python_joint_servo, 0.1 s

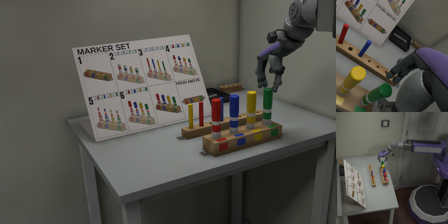R joints 15 86 53 10 -50 -16, 676 -128 156, 0 0 -100, 100 -4 0, 38, tips 15 21 121, 23 74 123, 6 73 123, -8 31 78, -18 32 70. Torso joints 651. Base. Camera -82 510 425, 87 -37 -33, -41 -91 -5
arm.servo_j([0.264, 1.506, 0.053, 0.176, -0.881, -0.287])
arm.gripper.move(0.038)
arm.move_thumb(0.015, 0.021, 0.121)
arm.move_index(0.023, 0.074, 0.123)
arm.move_middle(0.006, 0.073, 0.123)
arm.move_ring(-0.008, 0.031, 0.078)
arm.move_little(-0.018, 0.032, 0.070)
torso.move(0.651)
base.move(0.000, 0.000, 0.000)

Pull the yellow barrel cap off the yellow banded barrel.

arm.servo_j([0.219, 1.538, 0.047, -0.004, -0.892, -0.001])
arm.move_thumb(0.015, 0.020, 0.121)
arm.move_ring(-0.008, 0.031, 0.077)
